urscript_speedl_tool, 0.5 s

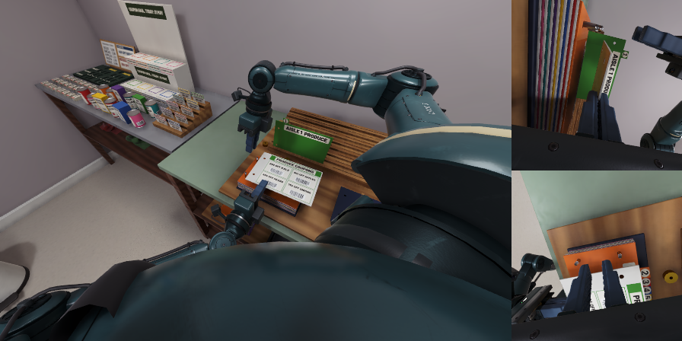R -14 372 428, -15 99 -8, 50 15 85, 16. L 23 428 315, 49 0 87, 0 -100 0, 2. Base. Head -35 49. Camera 514, 0 75 66, 100 0 0

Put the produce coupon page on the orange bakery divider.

speedl(in_tool([0.000, 0.000, 0.000, 0.00, 0.00, 0.00]), a=5) # right
rq_move(219) # right
speedl(in_tool([0.061, -0.011, 0.001, -0.01, -0.07, -0.01]), a=5) # left
rq_move(255) # left
set_base([0.000, 0.000, 0.000])
set_head([0.00, 0.00])
